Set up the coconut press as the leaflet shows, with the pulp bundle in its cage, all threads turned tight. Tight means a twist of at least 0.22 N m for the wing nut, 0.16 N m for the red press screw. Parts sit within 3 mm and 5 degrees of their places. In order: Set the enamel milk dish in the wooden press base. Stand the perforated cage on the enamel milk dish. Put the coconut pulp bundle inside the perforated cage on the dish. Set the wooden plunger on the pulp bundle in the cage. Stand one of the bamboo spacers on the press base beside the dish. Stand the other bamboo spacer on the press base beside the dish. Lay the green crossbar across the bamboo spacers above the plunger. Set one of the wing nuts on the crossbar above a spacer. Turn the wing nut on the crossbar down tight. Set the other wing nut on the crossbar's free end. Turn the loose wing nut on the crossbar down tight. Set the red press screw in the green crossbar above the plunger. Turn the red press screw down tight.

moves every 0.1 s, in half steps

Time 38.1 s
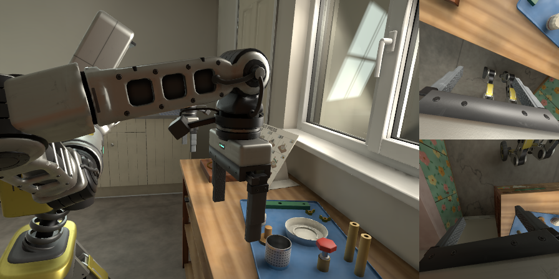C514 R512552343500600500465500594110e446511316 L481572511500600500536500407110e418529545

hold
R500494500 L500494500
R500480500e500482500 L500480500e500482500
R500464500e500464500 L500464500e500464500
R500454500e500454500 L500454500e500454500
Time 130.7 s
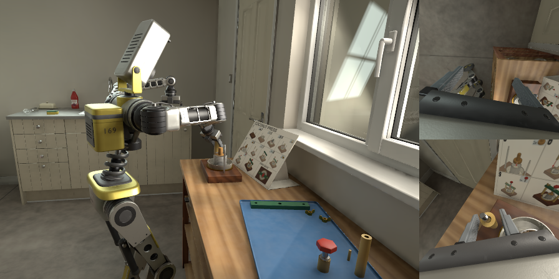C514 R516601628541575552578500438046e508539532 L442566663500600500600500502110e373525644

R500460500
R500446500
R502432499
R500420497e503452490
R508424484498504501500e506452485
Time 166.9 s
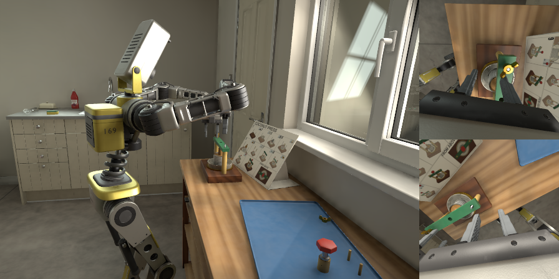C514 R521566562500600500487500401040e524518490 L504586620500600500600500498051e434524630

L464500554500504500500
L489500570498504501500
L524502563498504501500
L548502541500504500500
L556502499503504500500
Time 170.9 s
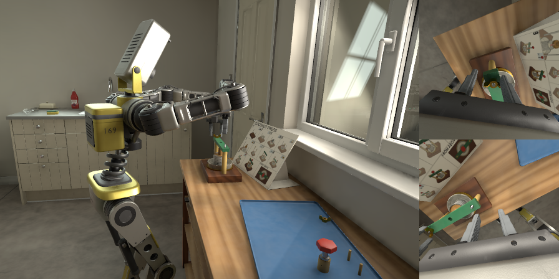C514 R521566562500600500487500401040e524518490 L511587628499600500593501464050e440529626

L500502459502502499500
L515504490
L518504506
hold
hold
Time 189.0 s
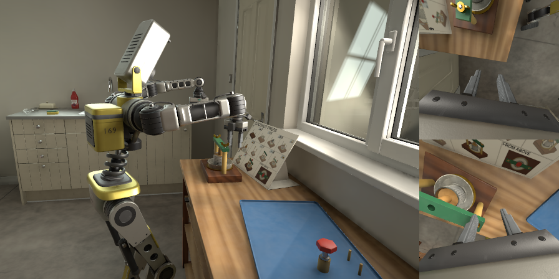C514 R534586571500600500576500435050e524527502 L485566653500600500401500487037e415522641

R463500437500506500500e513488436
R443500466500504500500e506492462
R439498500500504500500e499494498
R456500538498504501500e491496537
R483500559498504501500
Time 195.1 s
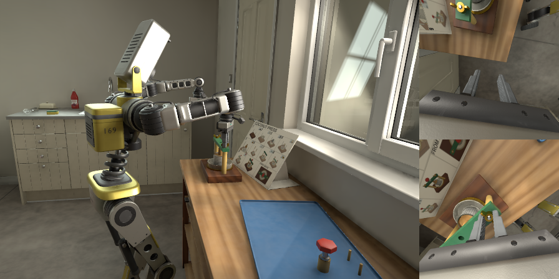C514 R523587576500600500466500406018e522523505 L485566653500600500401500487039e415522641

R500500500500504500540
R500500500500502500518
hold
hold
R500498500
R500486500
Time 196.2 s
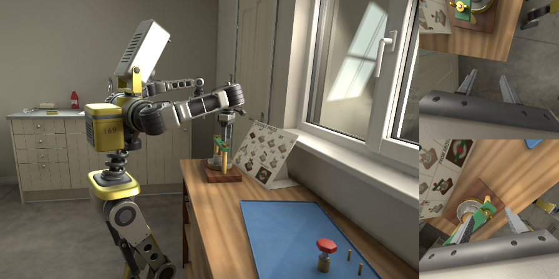C514 R524577572501600499461499408069e522517500 L485566653500600501401500487051e415522640

R540484396490520500500
R546496384489524499500e509492409 L503500498500498500500
R547508379488526497500e505496407 L514506486500484500500
R547512379488524497500e501504408 L530512471500466500500
R549518379488524497500e496512411 L554522449500440500500
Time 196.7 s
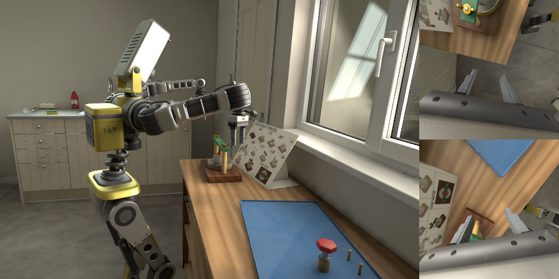C514 R536576542501599489442492419069e524517476 L488567650500600501403500475051e418522639

R548520380488524497500e491516415 L573530431500418500500
R548520380489524496500e488518418 L585536420500406500500
R548522380489524496500e483518421 L585538417500402500500
R545524380488524494500 L574540429499414498500
R546526381488524494500 L559542445499432498500
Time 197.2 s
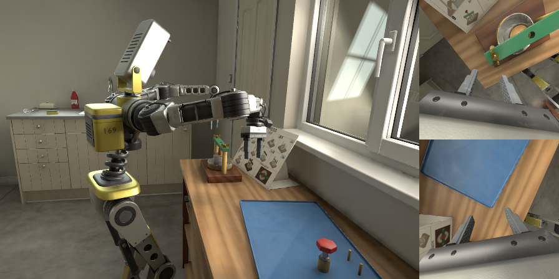C514 R549582509501598479425487435069e521522454 L509577630499600500451500413051e437525628

R546524381488524494500 L534542468500458500500
R546526381488524494500 L514544486500482500500
R546526381488522492500e474518452 L503538498
R547528383488522492500 L500530500
R547526383490522490500 L498516501502500499500
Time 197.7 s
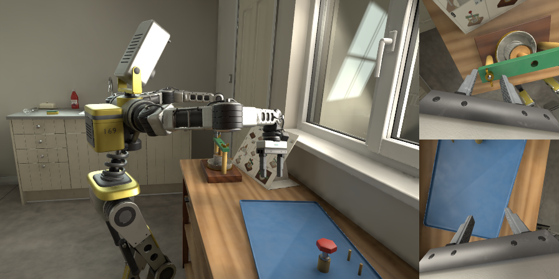C514 R562589477501595469412486455069e514528440 L514587626499600500469500405051e442531625

R546526381488524492500
R546526381487524490500 L500500500
R546526381488522489500 Le502492499
R547526383488522489500
R547528383488522489500 L500498500
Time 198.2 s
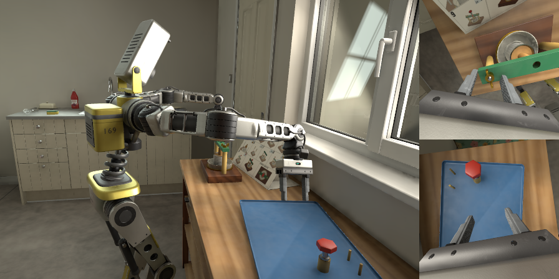C514 R574596444501591459403490477069e511533434 L514588626500600501469501405051e441530625

R548526387488520489500
R547524391490518487500
R539520408491516489500
R533516425493514491500
R525510452495510494500
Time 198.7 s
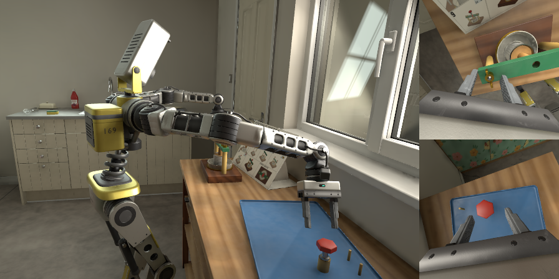C514 R584602419501588452400497493069e514537438 L514588626500600501469500405051e441530625

R516506469496504495500
R509504485498502497500
hold
hold
hold
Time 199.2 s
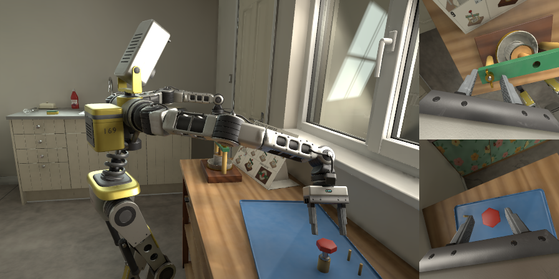C514 R587603413502586450400500497069e516538441 L514588626500600500469500405051e441530625

hold
R500512500
R500524500502502499500
R500538500
R500546500
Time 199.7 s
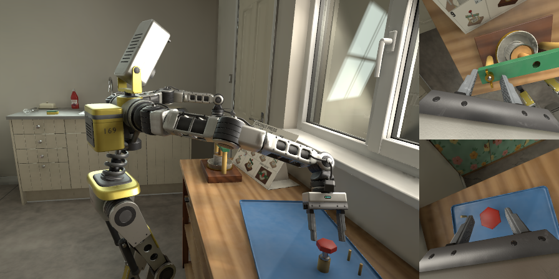C514 R587610413501587450400500497069e517540442 L514588626500600500469500405051e441530625

R501540502
R500528500
R500514500
hold
hold
hold
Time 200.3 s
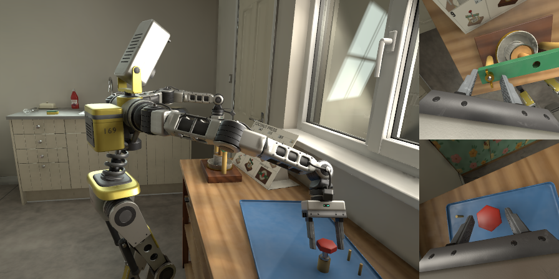C514 R587615413502587450400500497069e518543444 L514588626500600500469500405051e441530625

L500500500500500500460
L500500500500500500460
L500500500500500500464
hold
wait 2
L501500502500508500500
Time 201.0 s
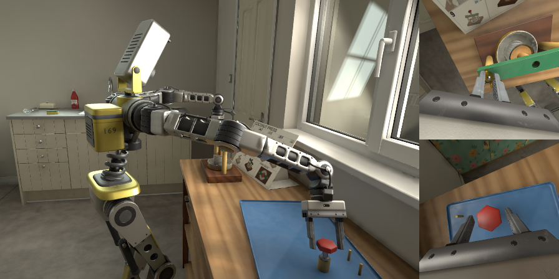C514 R587615413502587450400500497069e518543444 L513588625500600500469500405017e441530625

L501500502500524500500
L501500502500538500500
L500500503500540500500
L500500503500530500500
L500500503500516500500
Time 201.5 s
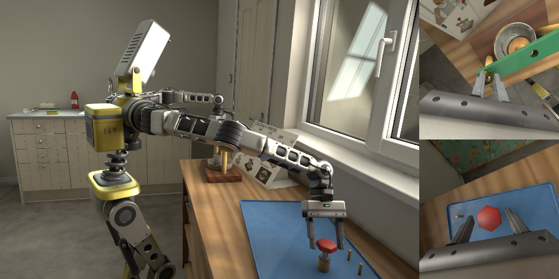C514 R587615413502587450400500497069e518543444 L514588625500600500446500416018e442531625

hold
hold
R500500500500500500460 L500500503500504500519
R500500500500500500460
R500500500500500500460
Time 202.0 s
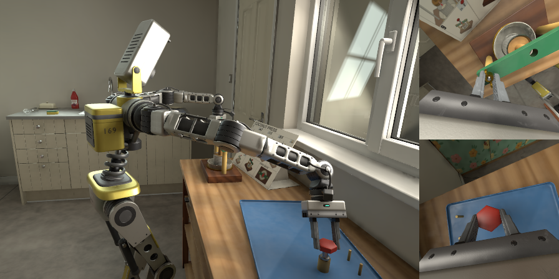C514 R587615413502587450400500497046e518543444 L514588625500600500446500416018e441531625

R500500500500500500490
R500500500500500500490
R500500500500500500490
hold
hold
R500490500 L502492499
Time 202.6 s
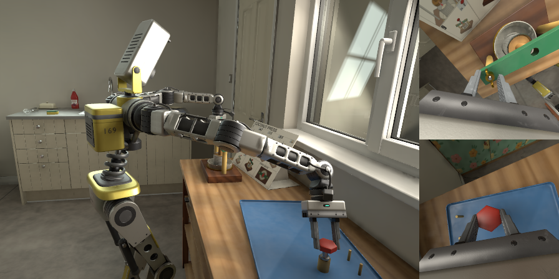C514 R587615413502587450400500497046e518543444 L513588626500600500445500417037e441531625

R501476502 L502476499
R498462501 L497462502500504500500
R498452501 L489454509500508500500
R496452511501496502500 L472464525500522500500
R491458530504490505500 L449484548500544500500e453486540
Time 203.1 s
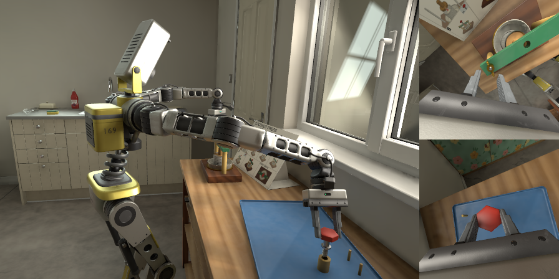C514 R587605414502587451400500496046e516539440 L511579628500600500438500422037e439527627

R478460556506482508500 L428508570500562500500e428496554
R467458587512472511500 L414522581500572500500
R461456608513462513500 L414530578500572500500
R457458619514458514500 L427528569500564500500
R456460625516456513500 L447522552500548500500
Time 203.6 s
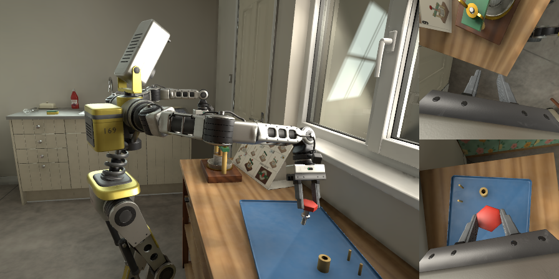C514 R579595434506591459404493472046e508536431 L492583646500600500406500466037e418530640

R456462625516456513500 L465514536500532500500
R454462626514454512500 L479508519500520500500
R453464627515454509500 L491504507
R454464629513454507500e514482517
R455464630513452507500e520476525
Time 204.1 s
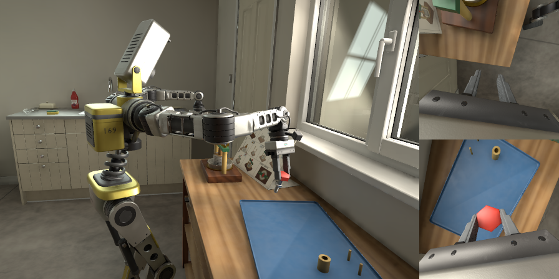C514 R566583471512596476428492431046e509533432 L485586653500600500401500488037e413531643

R454466631512452506500e522472531
R452466630512452503500
R454464629512452503500
R454464629511452501500
R454468629512452498500
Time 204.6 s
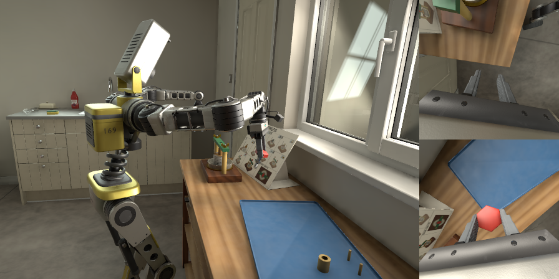C514 R554574505517598492465499406046e516526443 L485586653500600500401500487037e413531643

R454468629512452496500e526468561
R454468629511452494500e524464568
R454466629509452493500e521466575
R454468629508452491500e519470582
R454470629507452489500e514472586
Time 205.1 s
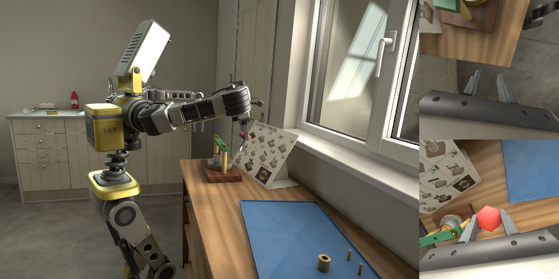C514 R541565540523597510510508401046e522517463 L485586653500600500401500487037e413531643

R454474629508452488500e508474591
R455476630507452487500
R455480630508454484500
R454484631506454482500
R454492629505454481500e485490596
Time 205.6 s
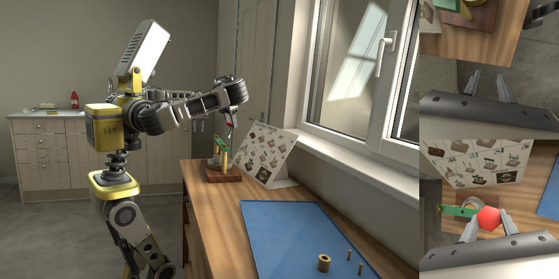C514 R528559575527593526553508415046e523513489 L485586653500600500401500487037e413531643

R454502626507456479500e479494596
R462518610505462481500e479506583
R472536586505470483500e484518566
R484542556504480489500 Le502490499
R493536526
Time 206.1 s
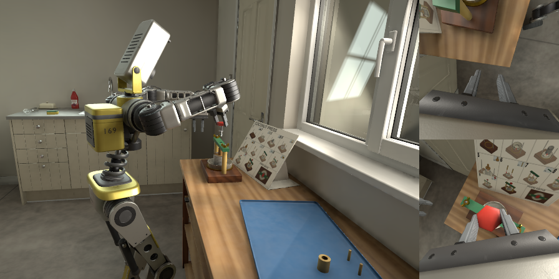C514 R519565601531587539577501437046e518515509 L485586653500600500401500487037e413531642

R499526506500498497500
hold
R500504500
hold
hold
hold
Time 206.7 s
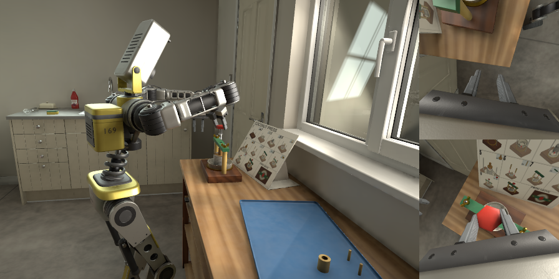C514 R518569602532587539578500437046e518516511 L485586653500600500401500487037e414530642

R503510500
R504520502501500502500
R503524500
R500520500
hold
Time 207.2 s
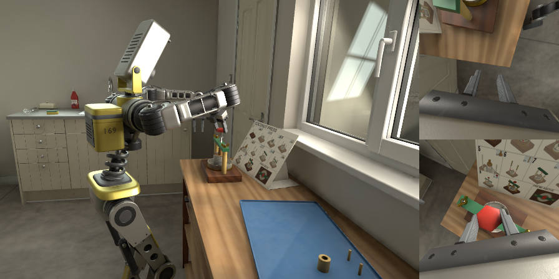C514 R519574602531587539578501437046e519519511 L485586653500600500401500487037e413530642

R500504500
hold
hold
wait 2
R500498500500500500522
hold
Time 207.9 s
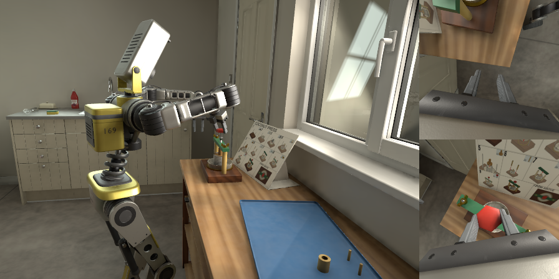C514 R519574602531587539578500437054e519519511 L485586653500600500401500487037e413530642

R500500500
hold
R500494500
R500482500
R500468500498500501500
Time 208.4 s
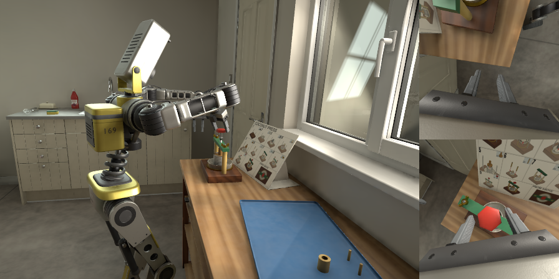C514 R519571602531587539578500437068e519518511 L485586653500600500401500487037e414530642

R500460500495500504500
R500460500487500510500
R499468498477500519500
R498476497467500526500
R498482497461500531500
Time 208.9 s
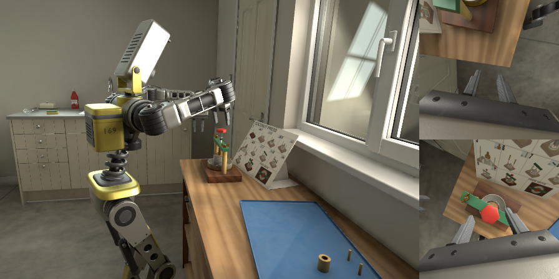C514 R519562602516596521578500437068e515516517 L485586653500600500401500487037e414530642

R496492498462500530500
R496508498470500524500
R499520498480500516500
R500524497491502507500
R502520499497502502500
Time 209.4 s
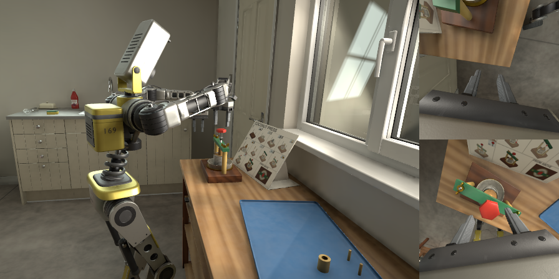C514 R518566601500600501578501437068e506520530 L485586653500600500401500487037e414530642

R502510499
hold
hold
hold
hold
R500518500e503500500
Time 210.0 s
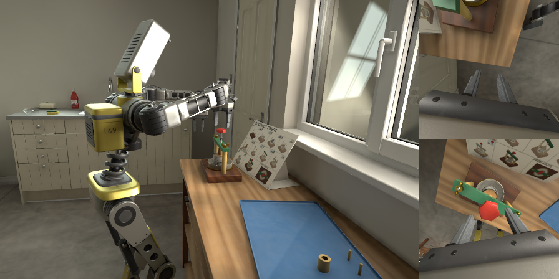C514 R518567601500600501578501437068e507521530 L485586653500600500401500487037e414530642

R500536500499500498500
R500540500
R501532502
R500518500
hold
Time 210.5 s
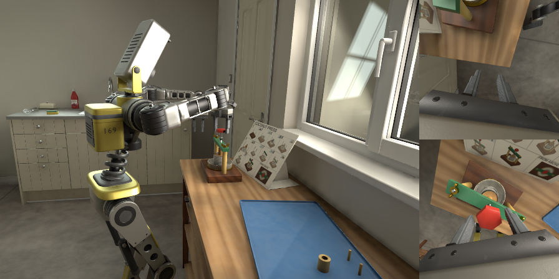C514 R518575601500600500578500437068e508524530 L485586653500600500401500487037e414530642

R500500500
hold
R500500500500500500460
R500500500500500500460
R500500500500500500460
R500500500500500500490
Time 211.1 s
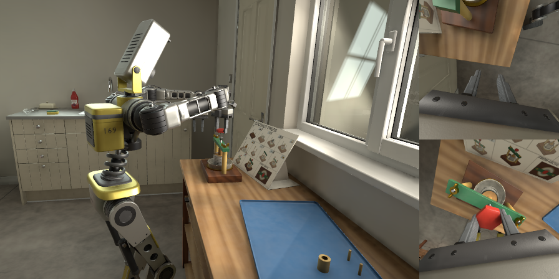C514 R518575601500600500578500437046e508524530 L485586653500600500401500487037e413530642

R500500500500504500490
R500500500500530500490
R500500500500560500500
R500500500500588500500e499496498
R500500500500604500500
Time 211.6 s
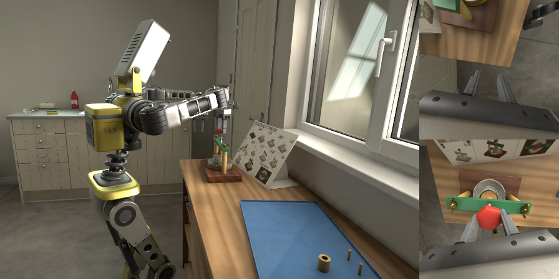C514 R518575601500600500537500407046e508524530 L485586653500600500401500487037e413530642

R500500500500612500500e497490502
R500500500500614500500
R500500500500614500500
R500500500500614500500e497492500
R500500500500614500500
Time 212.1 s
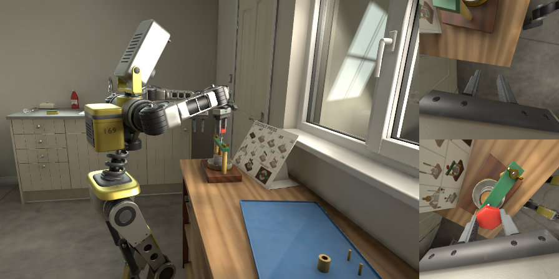C514 R518575601500600500438500421046e507522530 L485586653500600500401500487037e414530642

R501500502500614500500
R501500502500614500500e497492502
R501500502500614500500
R501500502500614500500
R501500502500614500500e494490502
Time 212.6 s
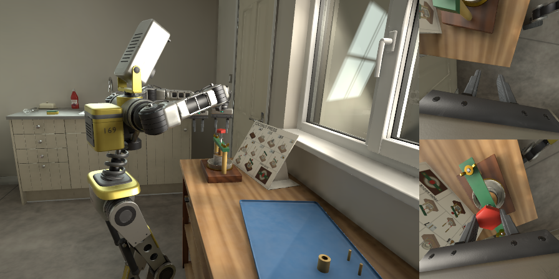C514 R518575601500600500401500515046e507520530 L485586653500600500401500487037e414530642

R501500502500614500500
R501500502500614500500
R501500502500614500500e494490502
R501500502500614500500
R501500502500614500500
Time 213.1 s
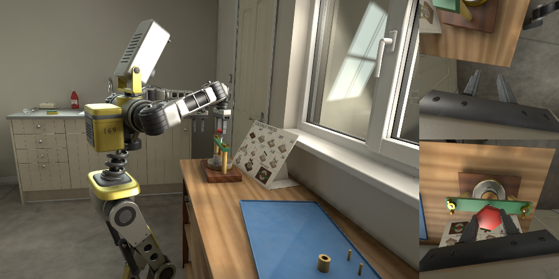C514 R518575601500600500464500593046e506518530 L485586653500600500401500487037e413530642

R501500502500612500500e492488503
R501500502500612500500
R501500502500614500500
R501500502500614500500
R501500502500614500500e491490505
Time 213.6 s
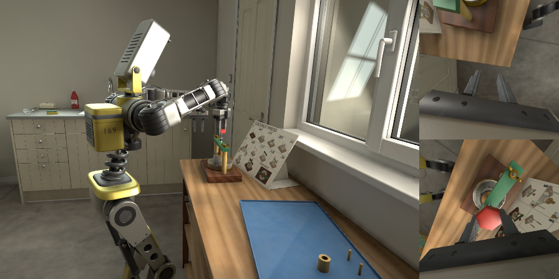C514 R518576601500600500563500578046e504516530 L485586653500600500401500487037e414530642

R500500500500614500500
R500500500500610500500
R500500500500592500500e491488505
R500500500500570500500
R500500500500540500500
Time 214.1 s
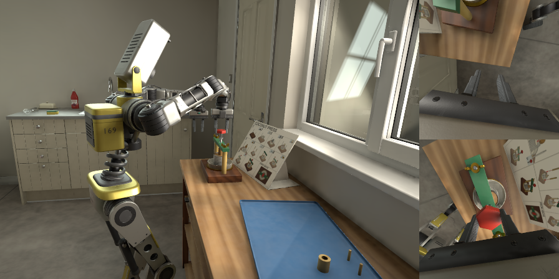C514 R518576601501600500600499506046e502513531 L485586653500600500401500487037e414530642

hold
hold
hold
R500500500500500500518
hold
hold
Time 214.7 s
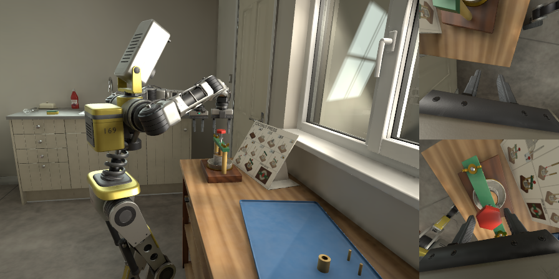C514 R518576601501600500600499503064e502513531 L485586653500600500401500487037e414530642

hold
R500500500500482500500
R500500500500454500500
R500500500500424500500
R500500500500400500500e506508501
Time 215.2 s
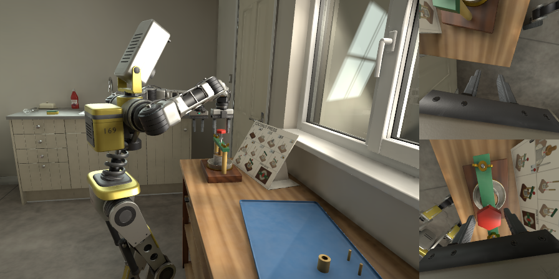C514 R518576601501600500597499526064e503514531 L485586653500600500401500487037e413530642

R500500500498388501500
R500500500500386500500
R500500500500386500500e508508497
R500500500500384500500
R500500500500384500500
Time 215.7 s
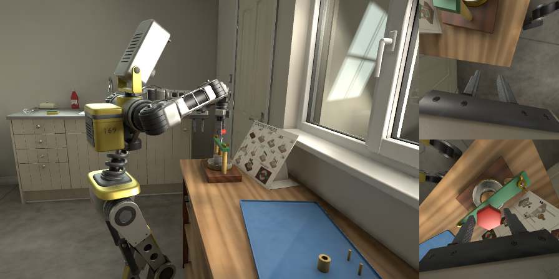C514 R518575601501600500516500599064e505516530 L485586653500600500401500487037e414530642

R502500499500384500500e506508498
R500500500498384501500
R500500500500384500500e503506500
R498502501500386500500
R500500500500386500500
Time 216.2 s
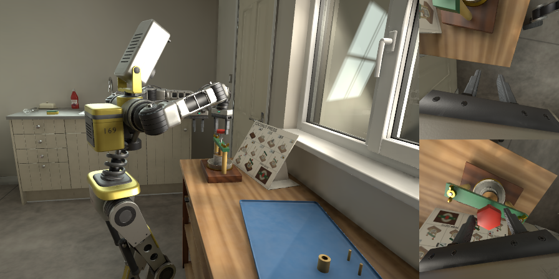C514 R518576601500600500428500569064e506519530 L485586653500600500401500487037e413530642

R500500500500384500500e503506500
R502500499500384500500
R500500500500384500500
R500500500500384500500e503508500
R500500500500384500500
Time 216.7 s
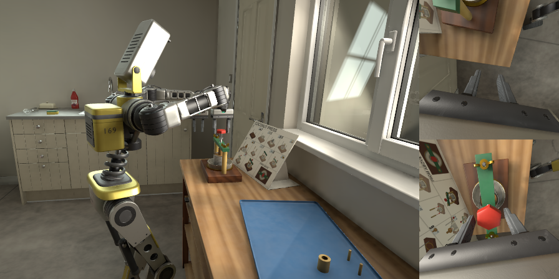C514 R518576601500600500408500460064e507521530 L485586653500600500401500487037e413530642

R500500500500386500500
R500500500500386500500e501504502
R501500502500384500500
R500500500500384500500
R500500500500384500500e502504499
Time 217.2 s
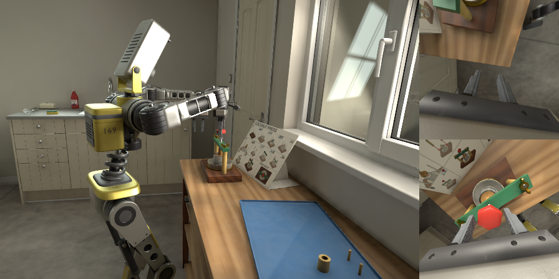C514 R518576601500600500491500400064e508523530 L485586653500600500401500487037e413530642

R500500500500396500500
R500500500500416500500
R500502500500446500500
R500500500500476500500
hold
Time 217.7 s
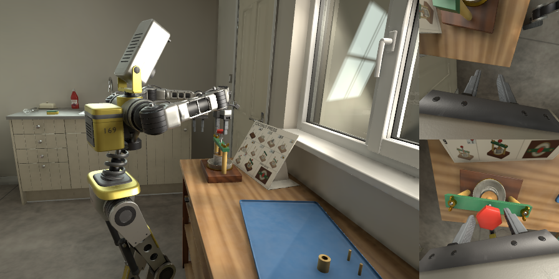C514 R518576601500600500553500415064e508524530 L485586653500600500401500487037e413530642

hold
hold
R500500500500500500460
R500500500500500500460
R500500500500500500460
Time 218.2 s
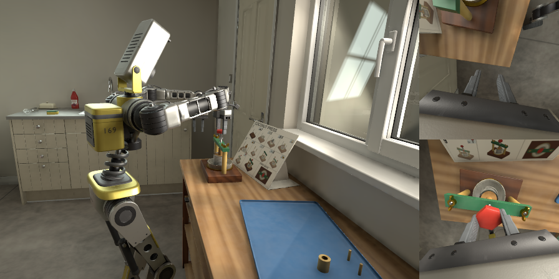C514 R518576601500600500553500415046e508524530 L485586653500600500401500487037e414530642

R500500500500500500490
R500500500500516500490
R500500500500546500490e497492500
R500500500500578500500
R500500500500600500500
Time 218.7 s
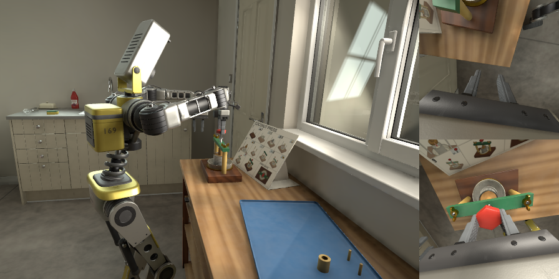C514 R518576601500600500524500403046e508523530 L485586653500600500401500487037e413530642

R500500500500610500500
R500500500500614500500e497488500
R500500500500616500500
R500500500500616500500
R501500502500616500500
